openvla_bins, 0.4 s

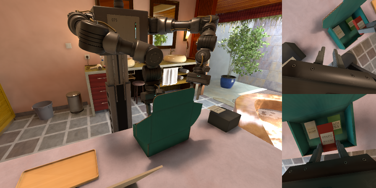R 66 104 618, 9 97 24, -90 19 -40, 45. L 277 15 661, -22 97 1, -92 -21 32, 26. Base. Camera 455, -1 -92 -39

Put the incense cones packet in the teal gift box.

137 126 132 127 126 128 99 128 128 128 128 128 128 61 128 128 128
